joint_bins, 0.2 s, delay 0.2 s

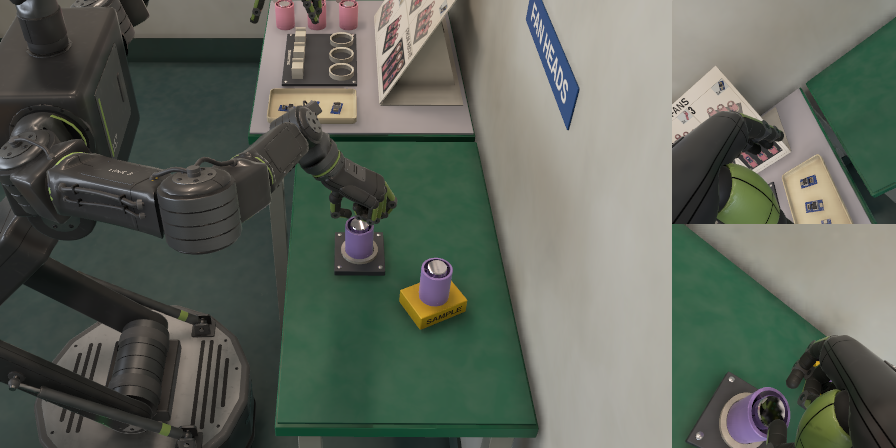R joints 107 36 -112 111 -120 68 -92, 514 -119 91, 0 0 -100, 100 -6 0, 20, tips 17 23 108, 17 71 108, 6 44 74, -10 40 65, -21 39 60. L joints 105 71 -66 128 87 -97 56, 382 269 272, 0 0 -100, -100 0 0, 96, tips 15 12 123, 21 -106 124, 4 -106 125, -13 -107 122, -28 -104 102. Torso joints 334. Camera 446 -1043 952, 2 73 -69, 100 -3 0

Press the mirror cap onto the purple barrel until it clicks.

139 133 135 140 140 139 128 72 128 128 128 128 128 128 128 128 128 128 128 128 128 128 128 128 128 128 128 128 128 128 255 128 128 128 128 128 128 128 128 128 128 128 128 128 128 128 128
